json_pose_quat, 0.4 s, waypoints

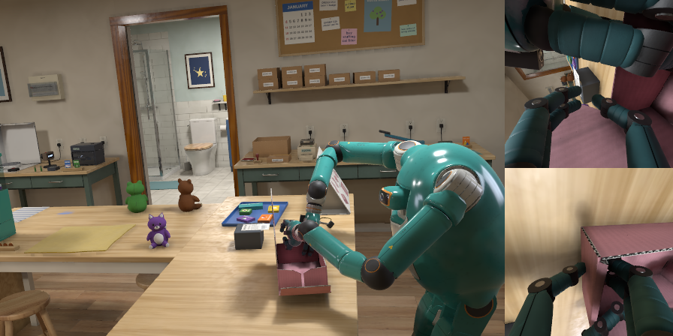R 447 -108 42, 24 29 -93, -10 96 28, 8, tips 0 -11 143, 12 15 144, -12 13 145. L 522 -121 107, 33 -87 -36, 9 41 -91, 14, tips 0 13 143, 12 -18 146, -12 -18 146. Base. Camera 523 1587 732, 6 -98 -21, -100 -4 -8
{"right": {"position": [0.447, -0.108, 0.042], "rotation": [0.128, -0.030, 0.981, 0.144], "gripper": 0.008, "thumb": [0.000, -0.011, 0.143], "index": [0.012, 0.015, 0.144], "middle": [-0.012, 0.013, 0.145]}, "left": {"position": [0.522, -0.121, 0.107], "rotation": [0.166, -0.054, 0.824, -0.540], "gripper": 0.014, "thumb": [0.000, 0.013, 0.143], "index": [0.012, -0.018, 0.146], "middle": [-0.012, -0.018, 0.146]}, "base": [0.000, 0.000, 0.000]}

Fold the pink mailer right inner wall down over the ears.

{"right": {"position": [0.447, -0.108, 0.043], "rotation": [0.128, -0.030, 0.980, 0.147], "gripper": 0.000, "thumb": [0.000, 0.006, 0.135], "index": [0.012, -0.002, 0.136], "middle": [-0.012, -0.008, 0.135]}, "left": {"position": [0.522, -0.118, 0.084], "rotation": [0.163, -0.056, 0.825, -0.539], "gripper": 0.026, "thumb": [0.000, 0.026, 0.147], "index": [0.012, -0.019, 0.147], "middle": [-0.012, -0.018, 0.147]}}
